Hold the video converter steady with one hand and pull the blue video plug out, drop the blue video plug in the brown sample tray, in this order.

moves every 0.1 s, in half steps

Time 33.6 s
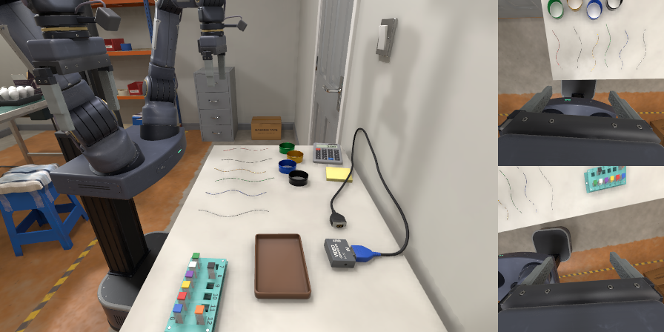C528 R428533366500600500482500402110e365471413 L473536462500600500482500402110e429471527

R498498501 L498498501
B501496502
B503487506
B507474512
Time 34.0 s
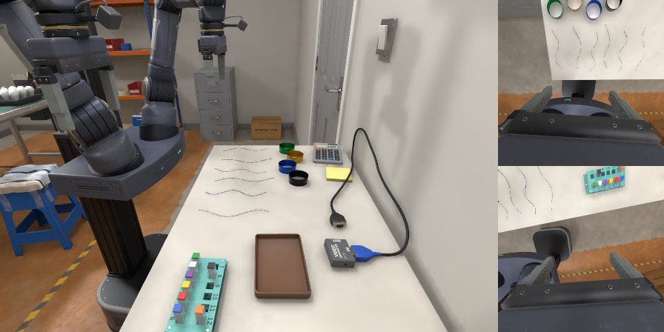C528 R429533365500600500483500401110e366471411 L473536461500600500483500402110e428472524

B510461517
B513451522
B515444525
B516440527
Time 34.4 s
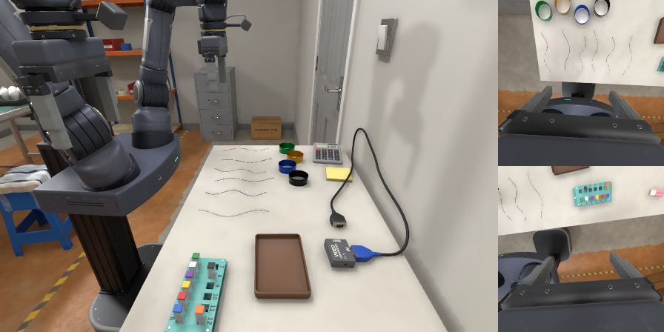C528 R439533345500600500490500401110e372471390 L476536444500600500490500401110e427472508

B516437528
B515440527
B514447524
B512455521
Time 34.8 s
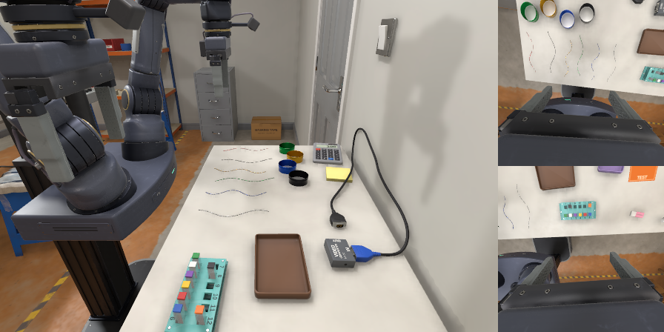C528 R451533324500600500497500400110e381471364 L481536426500600500497500400110e427472485

B509466516
B505479509
hold
B500498501
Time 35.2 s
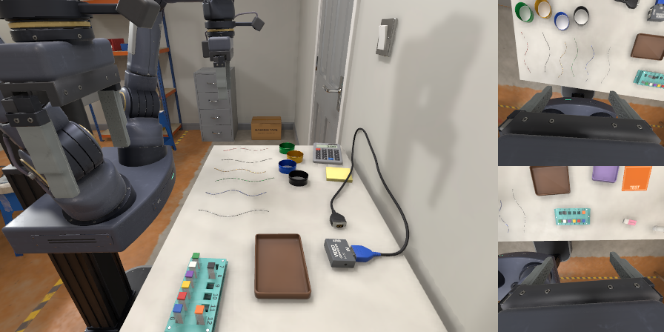C528 R455533318500600500500500400110e385472354 L483536421500600500500500400110e428471477

B500499501
B501498501
B501497501
B501496502
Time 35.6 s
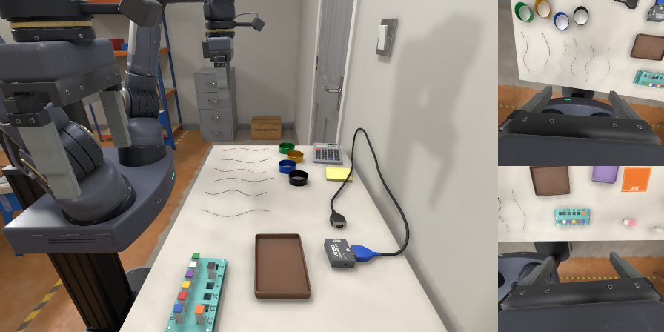C528 R456533317500600500500500400110e386471353 L483536420500600500500500400110e428472476

R497498503 B501495502
B501494502
L497500503 B502493503
B502493504
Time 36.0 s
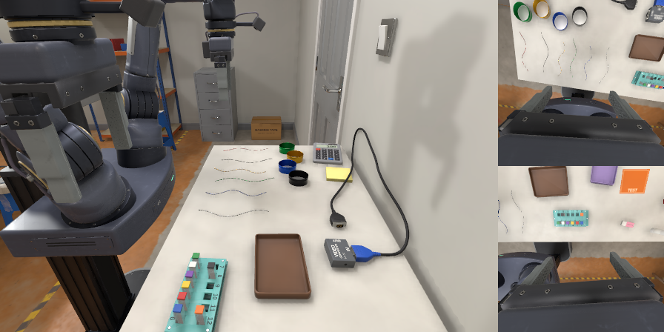C528 R457533315500600500501500400110e387471351 L483536418500600500501500400110e428472473

B502492504
B502491504
B502491504
B502491504
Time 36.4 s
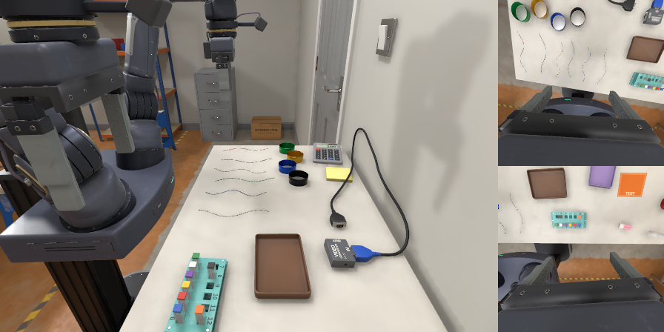C528 R459533313500600500502500400110e389471347 L484536416500600500502500400110e428471470

B503490504
B503489505
B503489505
B502490505
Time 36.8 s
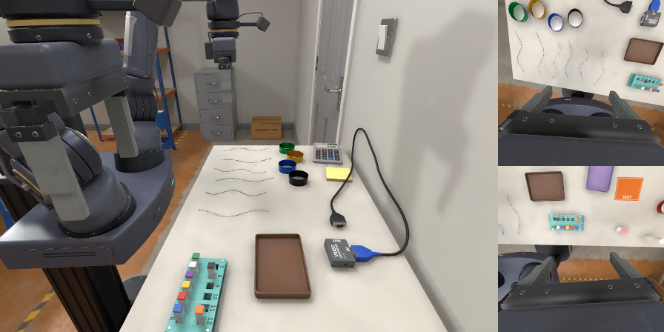C528 R462533309500600500504500400110e391471343 L486536412500600500503500400110e429471467

B502490505
B502489505
B503489504
B503490504
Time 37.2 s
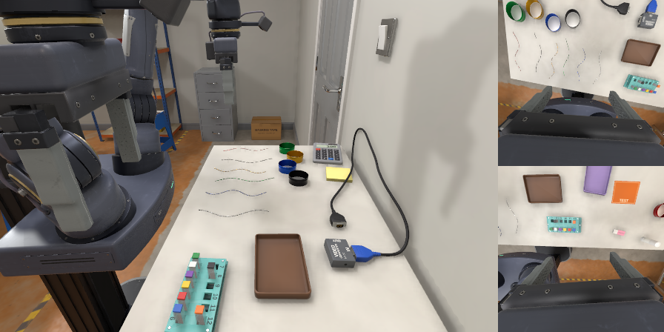C528 R465533305500600500505500400110e393471338 L487536409500600500505500400110e429471463

B503490505
B502490505
B502490504
B502491504
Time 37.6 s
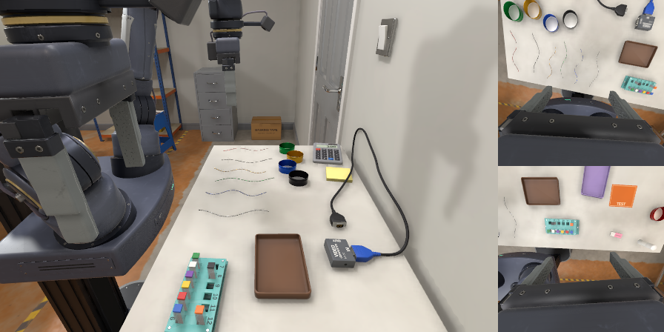C528 R467533302500600500506500400110e395471334 L488536407500600500506500400110e430472459

B502492504
B502492504
B502493503
B502494503
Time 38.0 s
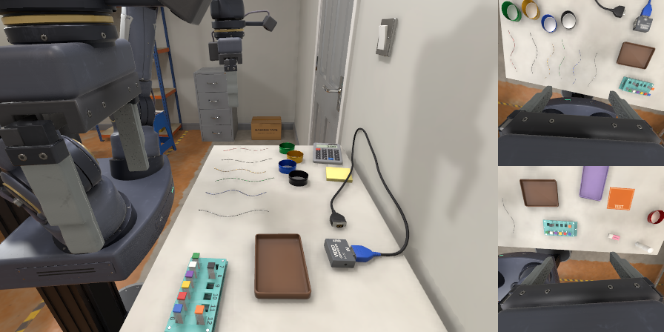C528 R469533300500600500507500400110e397471331 L489536404500600500507500400110e430471456

B501494502
B501495502
B501496502
B501497501
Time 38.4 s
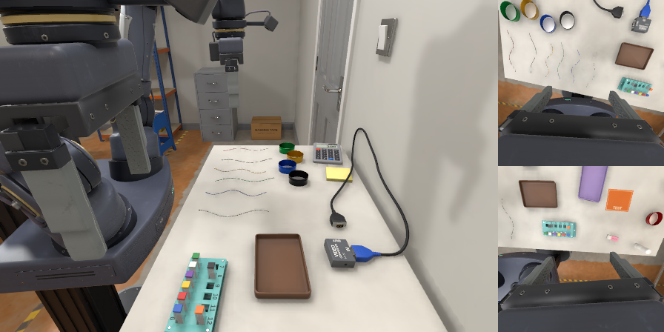C528 R471533299500600500508500400110e398471329 L489536403500600500508500400110e430471454

B500498501
hold
hold
hold
hold
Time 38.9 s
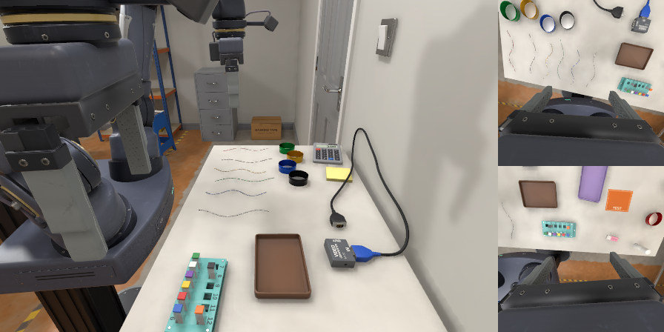C528 R471533298500600500508500400110e398471328 L489536403500600500508500400110e430471454

hold
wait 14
R519508513500500500460 L505512488500500494478
R544520526498502501460 L515526471501502489500
R567530537500502503460 L524540458500502484500
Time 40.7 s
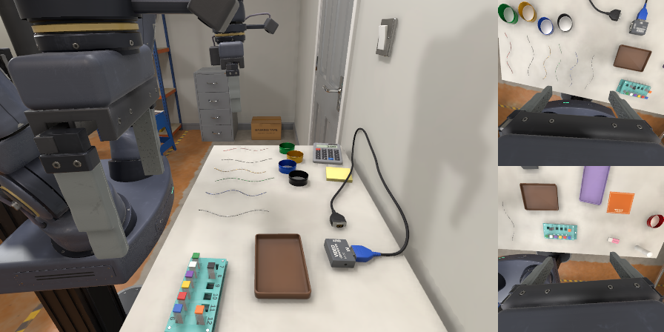C528 R475535301499600500507500400110e402471326 L491539400504600500507500400110e431472452

R579536545 L529548448500502482500
R585538548500502503500 L532552445500502479500
R585538551500502503460 L530552447501502477500
R586540552 L532552445501502477500
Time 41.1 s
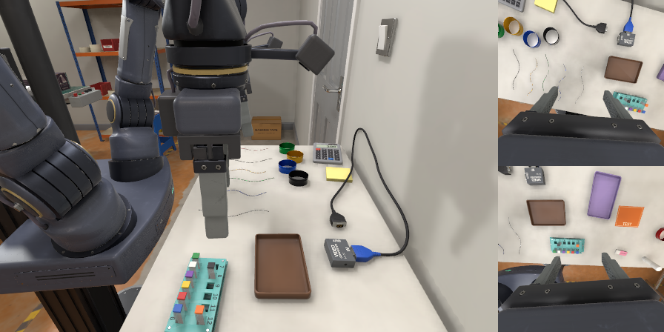C528 R493544311496600500506500400072e418473317 L498550388518598501506500400088e436473444

R583540549500502500500 L532548445500502479500
R585542551500502500500 L532550445499502477500
R585542551500502503500 L533552447499502477500
R583542549500502503500 L532552448500502479500
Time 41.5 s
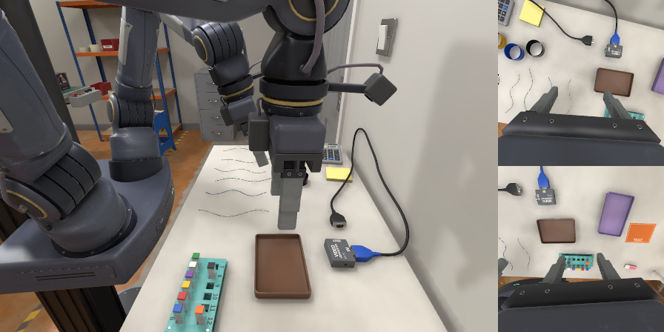C528 R511553321494600500505500400061e438479313 L505561377533594501505499400088e440476432

R582542548 L533550450500502479500
R580544549500502500500 L533550447501502477500
R580546549498502501500 L535548448501502477500
R580550549500502503500 L536550450500502479500
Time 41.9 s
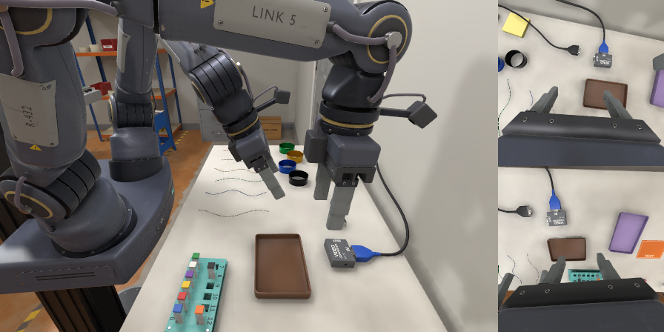C528 R529562331492600500503500400061e459488315 L513572365547588502503500400088e442482417

R578550549500502503500 L538550453500502479500
R575554549 L538550453500502479500
R572556549500502500500 L540550454500502479500
R568564547500502500500 L544552459500502482500
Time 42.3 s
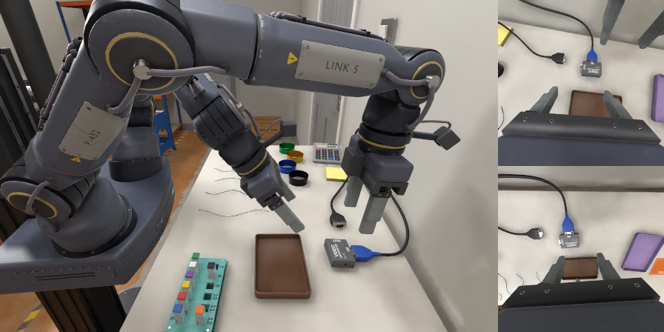C528 R546574341490599500502500400061e477501323 L522583355559581501502500400088e443491402

R557570543 L543550465501502486500
R532564530500500500500e541556520 L538542477
R509548519 L529530488
R498526507 L517514498499500498500
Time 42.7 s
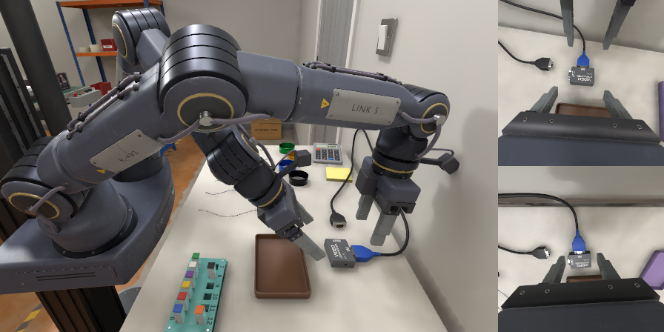C528 R554587348489599500501500400061e486512328 L529592349564577501501501400088e447502393

R495508504
hold
hold
hold
hold
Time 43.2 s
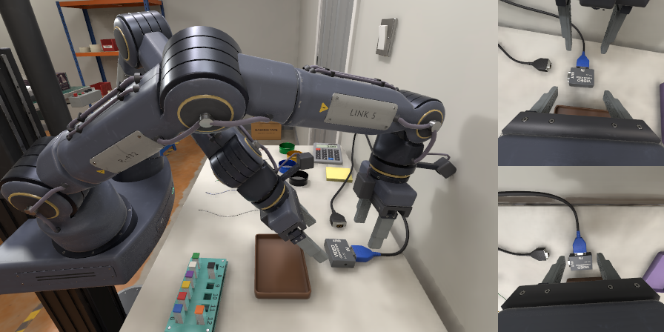C528 R554589348489599500501500400061e486512328 L531593349564577501501500400088e448502393

R497496503 L497496503
hold
R497496503
hold
hold
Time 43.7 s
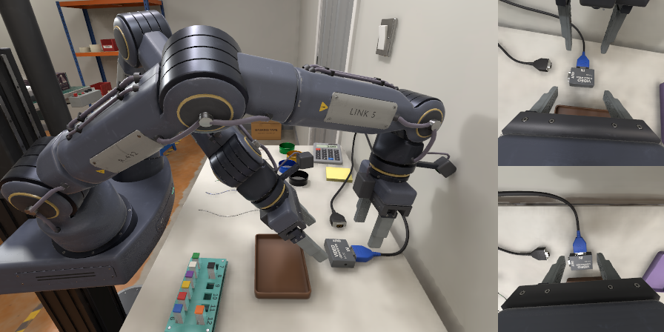C528 R554589348489599500501500400061e486512328 L531593349564577501501500400088e447502393

R498522504 L514512504499500496500
R498546504499502498500 L534528505499500493500
R497562503 L542540506
R496558501 L541538504
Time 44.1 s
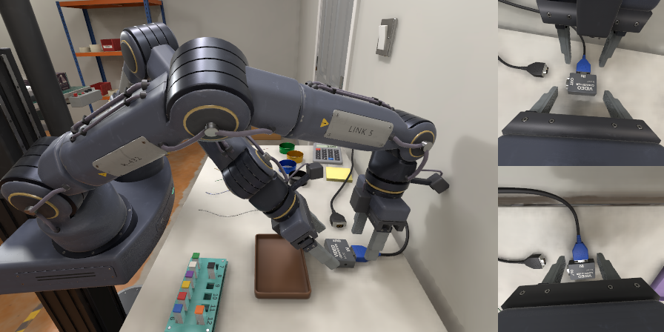C528 R554599349490599500500500400061e488515328 L538600350566575501501500400088e450507391

R494544502 L528530505499500498500
R494526502 L515518502
R494510502 L506506500
hold
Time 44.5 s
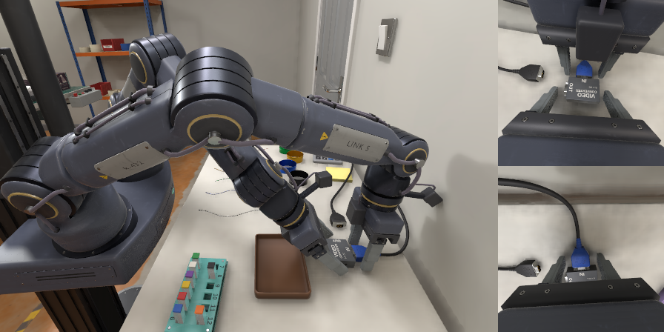C528 R553604349490599500500500400061e489517327 L541603350567574500501500400088e454512390

R498498501 L498500501
R498498501500500500460 L497498503500500500460
R498498501500500500460 L497498503500500500460
R498498501500500500460 L498498501500500500460
hold
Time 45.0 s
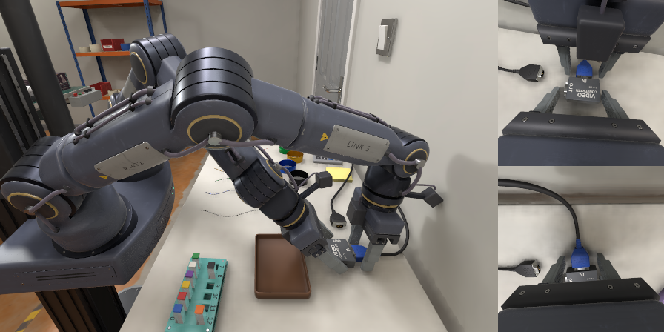C528 R553604349490599500500500400061e489517327 L541603350567574501501500400080e454512390

L498498501500500500460
R497498503500500500460 L497498503500500500460
R497498503500500500464 L497498503499500498490
R498498501 L497498503499500498490
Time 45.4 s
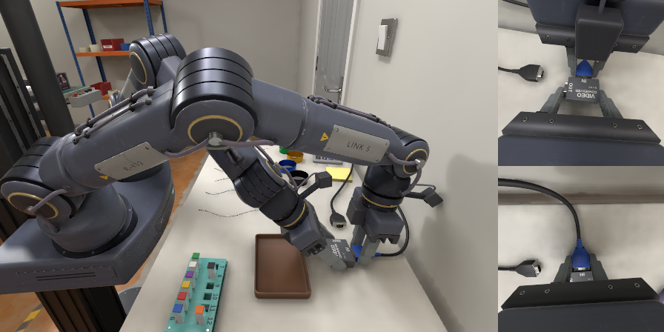C528 R553604349490599500500500400033e489517327 L541603350567574500501499400066e454512390

L497498503500500500490
hold
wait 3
R503498500
R507498502
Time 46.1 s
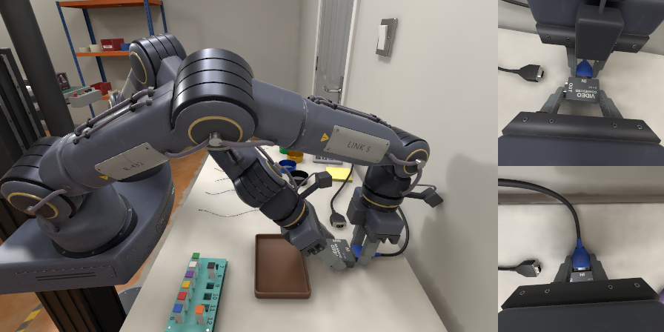C528 R553604349489599500500500400033e489518328 L541603350567574500501499400066e454512390

R511498501
R517498501
R521498500 L493498501
R523496501
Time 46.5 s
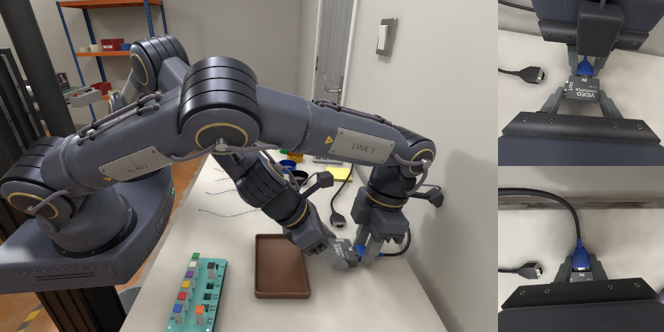C528 R555604349488599500500500400033e491520329 L543603350567574501501500400066e454513390

hold
R510496499
L489498499500500500490
L489498499500500500490
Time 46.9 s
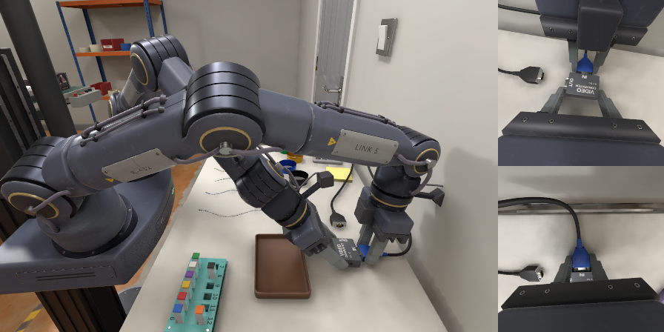C528 R556604349488599500500500400033e491521330 L542603350568574500501500400064e454513390

L489498499501500502490
hold
hold
hold
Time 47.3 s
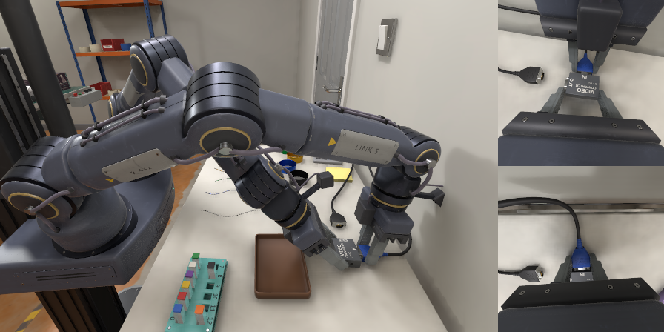C528 R556604349488599500500500400033e491521330 L542603350568574501501500400064e454513390

hold
hold
L489498499498500501518
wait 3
L490498501
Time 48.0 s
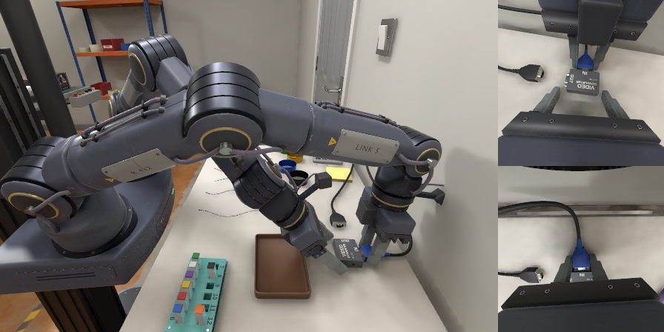C528 R557604349489599500500500400033e491521330 L541604350567574501501500400081e454513389

hold
R495498504500500497500 L500498503
R491498502499500496500 L501496502500500494500
R484498500499500493500 L504496502499500490500
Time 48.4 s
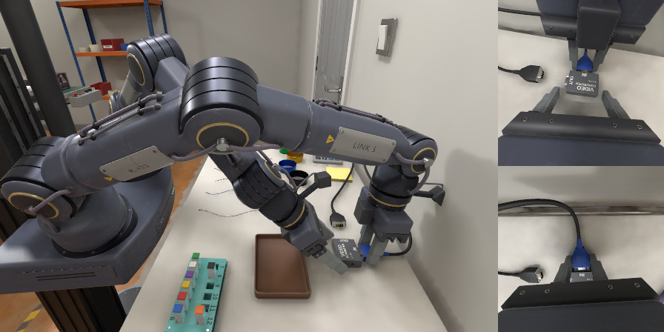C528 R557604349492600500500500400033e490520329 L542603350569572501501500400082e453512389

R479498500499500490500 L504498502501502489500
R479498500501498492500 L504498502501500489500
R483498502500498494500 L504498502499500490500
R489500502 L501498502499500493500
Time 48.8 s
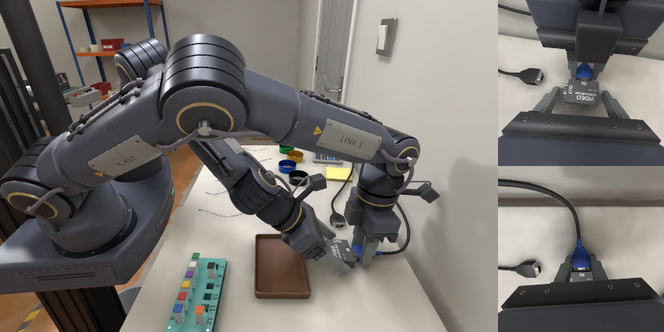C528 R553604349497600500501500400033e487514326 L543603350574567500501500400082e449515385

L500496503
hold
hold
L498498501500500500460
L498498501500500500460
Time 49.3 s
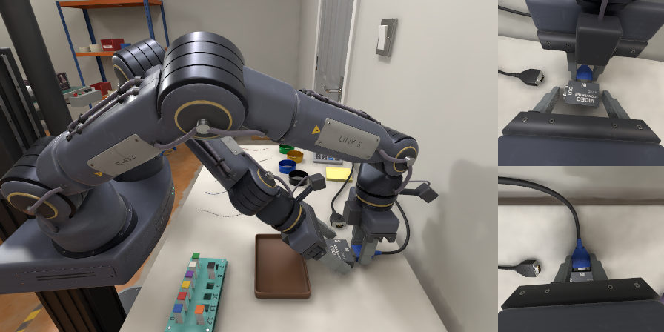C528 R553604349497600500501500400033e487513326 L543603350574567500501500400082e448515384

L498498501500500500460
L498498501500500500460
L497498503500500500460
L497498503500500500490
L497498503500500500490
R498500501499500498500 L497498503500500500490
hold
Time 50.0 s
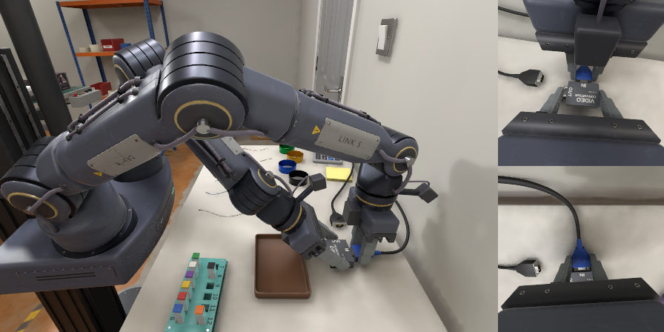C528 R553604349497600500501500400033e486513326 L543603350574567500500500400066e448515384

hold
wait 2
R501500502 L497500503
R504500502 L497502503
R508500501
